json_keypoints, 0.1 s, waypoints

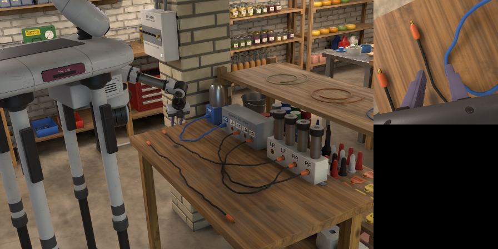R 689 183 97, 15 40 -91, 92 -39 -2, 33. Base. Camera -483 -1316 858, 59 71 -38, 75 -66 -6
{"arm": {"points": [671.3, 135.1, 205.9, 664.5, 193.4, 97.9, 713.5, 172.5, 96.6]}, "base": [0.0, 0.0, 0.000]}

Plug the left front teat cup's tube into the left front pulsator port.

{"arm": {"points": [675.1, 210.0, 201.6, 659.2, 267.0, 93.8, 710.9, 254.3, 92.7]}, "base": [0.1, -0.3, 0.000]}
